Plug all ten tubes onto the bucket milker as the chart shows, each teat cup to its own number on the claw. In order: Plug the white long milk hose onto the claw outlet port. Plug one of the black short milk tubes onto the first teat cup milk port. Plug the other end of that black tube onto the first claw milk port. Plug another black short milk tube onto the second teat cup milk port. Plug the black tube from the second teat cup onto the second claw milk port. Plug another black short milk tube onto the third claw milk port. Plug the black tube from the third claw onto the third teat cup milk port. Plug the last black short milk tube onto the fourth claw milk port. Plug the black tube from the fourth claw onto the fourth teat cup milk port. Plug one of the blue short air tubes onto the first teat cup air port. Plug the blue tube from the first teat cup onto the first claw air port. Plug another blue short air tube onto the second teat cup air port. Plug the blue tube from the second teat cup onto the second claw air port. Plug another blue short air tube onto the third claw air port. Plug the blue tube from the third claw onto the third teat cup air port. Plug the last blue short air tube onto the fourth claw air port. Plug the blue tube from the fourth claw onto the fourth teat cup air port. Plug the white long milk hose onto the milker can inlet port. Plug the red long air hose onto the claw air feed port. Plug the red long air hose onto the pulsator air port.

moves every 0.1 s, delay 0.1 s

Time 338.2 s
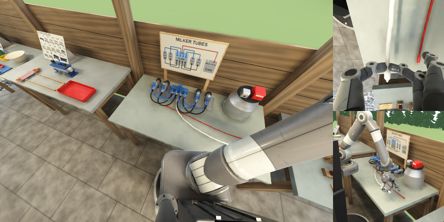C556 R647689287511599503543493590002t500484658i530596676m500509660r470595676e589538276 E502556

R503435498499498504500
R503435499499499504500
R503436500498498504500
R502436501498496505500
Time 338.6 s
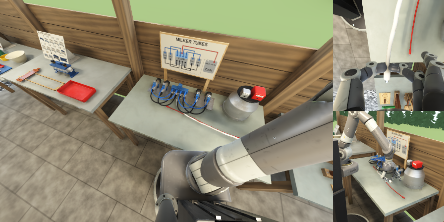C556 R647661287506600502541496591002t500484658i530595676m500509660r470595676e571529271 E502556

R499438509498489505500
R494443519499480504500m500470478
R489461530499471503500t500519488
R484479538499464502500
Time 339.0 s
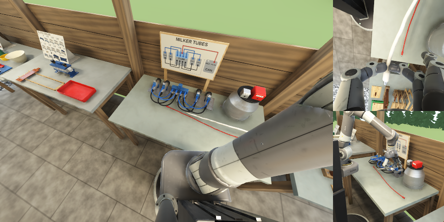C556 R645638292501600501525499597002t500485658i530595676m500510661r470595676e559525267 E502556

R481493544500461502500
R479500546500461501500
R478503546500461501500
R478503546501460501500
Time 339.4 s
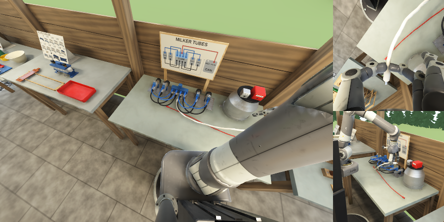C556 R636633313500600500463500593001t500485658i530595676m500509661r470595676e556524269 E502556

R479504548501461501500
R481506550501462501500
R487509556501466502500
R495513560502472502500
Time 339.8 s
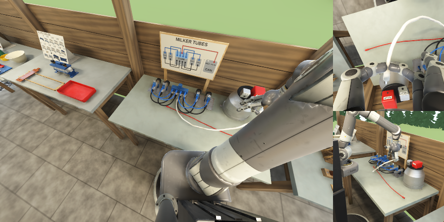C556 R628635335499600500418499557001t500485658i530595676m500509661r470595676e559526274 E502556

R506519559502483502500
R515524555502494501500
R516530545504499500500
R513534533506501499500e525519518
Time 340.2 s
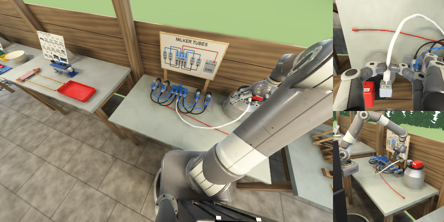C556 R631645360496600502407496537001t500485658i530595676m500509661r470595676e572534289 E502556

R508530520506502498500
R505522511
R502511505503501499500
hold
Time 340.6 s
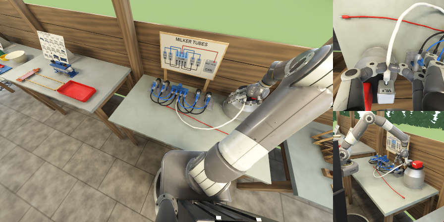C556 R634656368497600507408495538001t500485658i530595676m500509661r470595676e581540295 E502556

R501499498
hold
hold
hold
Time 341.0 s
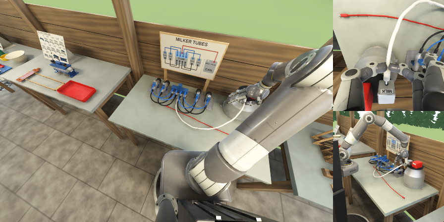C556 R634656368498600509408495539001t500485658i530595676m500509661r470595676e581540295 E502556

hold
R501499500492497503500
R502499502485494506500
R502501505488496504500
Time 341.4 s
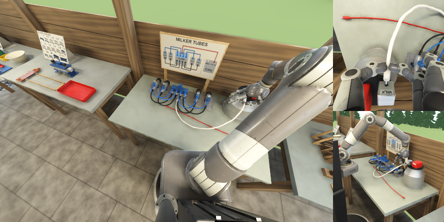C556 R635656368495600502407495536001t500485658i530595676m500509661r470595676e582542297 E502556

R502501504
hold
hold
R500500501499499501500
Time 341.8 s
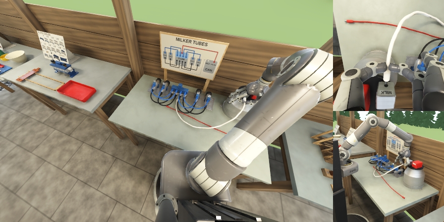C556 R635656369493600494406495535001t500485658i530595676m500509661r470595676e585546302 E502556

hold
hold
R501500503
R502500506499499500500
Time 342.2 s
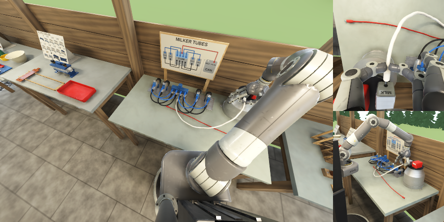C556 R635656369492599494406495534001t500485658i530595676m500509661r470595676e585547303 E502556

R503500507
R502500505
R502500504
R502500505
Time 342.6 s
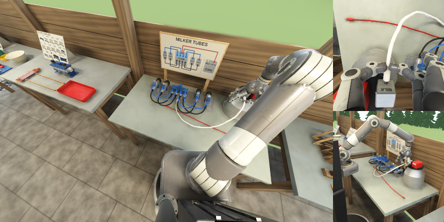C556 R636656372492599493406495533001t500485658i530595676m500509661r470595676e586549305 E502556

R502500507
R503499509
R503499509
R503499510
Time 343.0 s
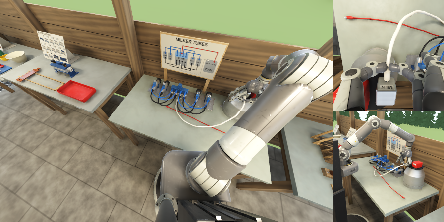C556 R637656374492599493406495534001t500485658i530595676m500509661r470595676e587550306 E502556

R504498512
R504498513
hold
R503499509t500519487
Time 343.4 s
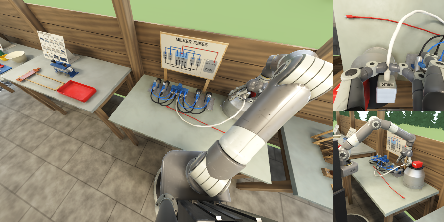C556 R638656376492599493406495534001t500485658i530595676m500509661r470595676e588552308 E502556

hold
hold
R502499504
R500499499
R499499498500499500500
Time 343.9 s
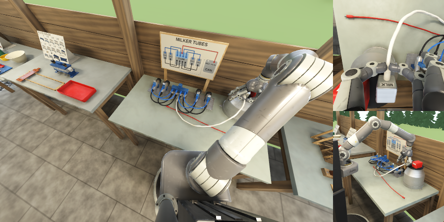C556 R638656375492599493406495534001t500485658i530595676m500509661r470595676e587551308 E502556

R499499497
hold
hold
hold
Rt500513491i500508496m500479485r500508496
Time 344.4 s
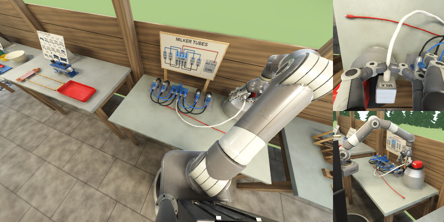C556 R637656374492599493406495533001t500485658i530595676m500509661r470595676e587550306 E502556

Rt500501498i500517491m500497495r500517491
Rt500492501i500521487m500511499r500521487
Rt500491501i500517488m500512499r500518488
Rt500492499i500514489m500510499r500514489
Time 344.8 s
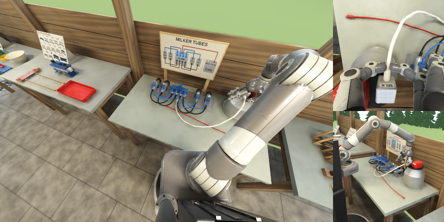C556 R637656374492599493406495533006t500483658i530607670m500512661r470607670e587550306 E502556

Rt500496499i500509492m500505500r500509493
Rt500499499m500501500
R499499499
R499491497
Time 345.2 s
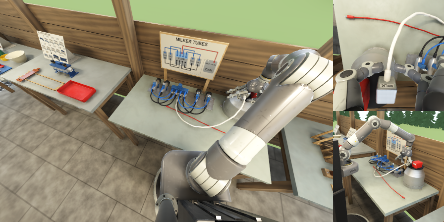C556 R637656374492599493406495533024t500476658i530623658m500523660r470624658e587550306 E502556

R498482494500501500500
R495472484501505499500i500500501
R494466472501510498500
R502466461501520496500i500500501
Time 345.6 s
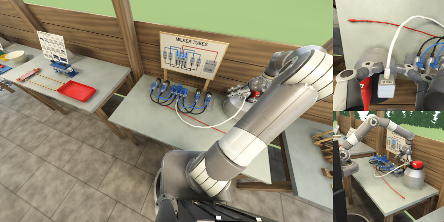C556 R636649370492600494407495536023t500476658i530625656m500522660r470625657e583545301 E502556

R513473455501530495500
R523486456501536496500
R530499459501537497500i500501499
R533515462502537498500i500502498
